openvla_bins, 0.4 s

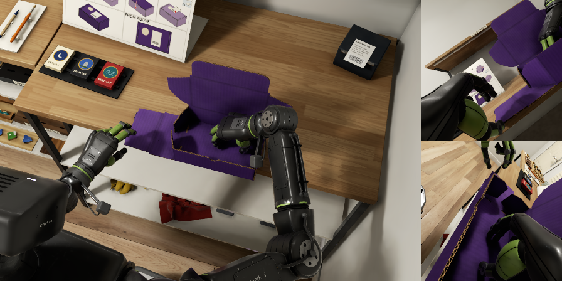R 54 15 1198, 2 41 91, -94 -31 16, 45, tips 15 17 124, 24 76 125, 6 77 125, -10 40 66, -21 40 59. L -220 3 1179, 41 -24 88, -35 85 40, 44, tips 15 -17 124, 24 -77 125, 7 -77 125, -10 -40 66, -21 -39 60. Base. Camera 1068, 1 -49 -87

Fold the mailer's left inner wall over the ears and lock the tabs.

128 128 128 128 128 128 122 128 128 128 128 129 128 128 128 128 128 128 128 128 128 128 128 134 140 140 131 121 120 128 128 128 128 128 128 128 128 128 128 128 128 128 128 128 128 128 128
